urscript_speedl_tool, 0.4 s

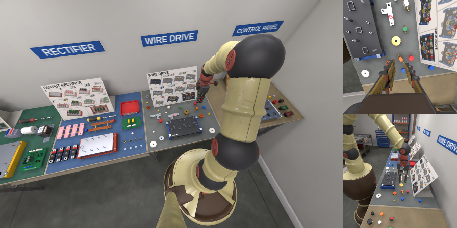R 215 712 558, 0 100 0, -9 0 100, 30. Base. Camera 1727, 0 86 51, 100 0 0

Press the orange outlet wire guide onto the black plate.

speedl(in_tool([-0.019, 0.011, 0.074, 0.00, 0.01, -0.71]), a=5)
rq_move(197)
set_base([0.000, 0.000, 0.000])
